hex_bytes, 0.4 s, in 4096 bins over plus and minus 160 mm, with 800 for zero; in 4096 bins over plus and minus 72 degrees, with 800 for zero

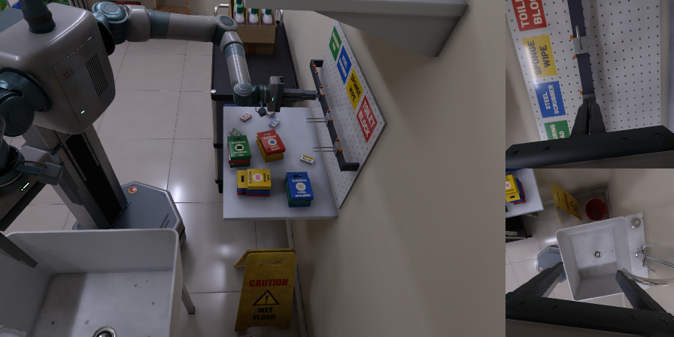R -349 568 286, 0 100 0, -29 0 -96, 128. L 271 719 935, 100 0 6, 0 100 0, 4. Base. Camera 974, 5 78 62, 100 -7 0

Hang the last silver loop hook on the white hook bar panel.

8008008008008008000008007FF7D4800800800CB8800800800
